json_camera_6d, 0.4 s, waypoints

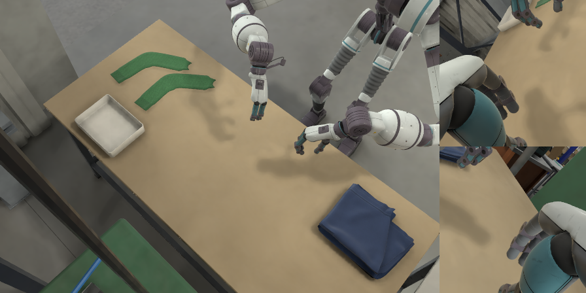R 155 -150 1810, -10 58 80, -6 80 -59, 40, tips 21 28 153, 30 88 155, 6 88 155. L 361 10 1715, -10 59 80, 99 11 4, 40, tips 21 -28 153, 30 -88 155, 6 -88 154. Base. Camera 1677, -2 -48 -88
{"right": {"position": [0.155, -0.150, 1.810], "rotation": [0.993, 0.107, 0.049, -0.058, 0.804, -0.591], "gripper": 0.040, "thumb": [0.021, 0.028, 0.153], "index": [0.030, 0.088, 0.155], "middle": [0.006, 0.088, 0.155]}, "left": {"position": [0.361, 0.010, 1.715], "rotation": [0.069, -0.799, 0.597, 0.993, 0.114, 0.038], "gripper": 0.040, "thumb": [0.021, -0.028, 0.153], "index": [0.030, -0.088, 0.155], "middle": [0.006, -0.088, 0.154]}, "base": [0.000, 0.000, 0.000]}

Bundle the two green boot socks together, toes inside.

{"right": {"position": [0.156, -0.151, 1.810], "rotation": [0.993, 0.107, 0.049, -0.058, 0.804, -0.592], "gripper": 0.040, "thumb": [0.021, 0.028, 0.153], "index": [0.030, 0.088, 0.155], "middle": [0.006, 0.088, 0.154]}, "left": {"position": [0.361, 0.010, 1.714], "rotation": [0.069, -0.799, 0.597, 0.993, 0.114, 0.039], "gripper": 0.040, "thumb": [0.021, -0.028, 0.153], "index": [0.030, -0.088, 0.155], "middle": [0.006, -0.088, 0.154]}, "base": [0.003, -0.072, 0.001]}
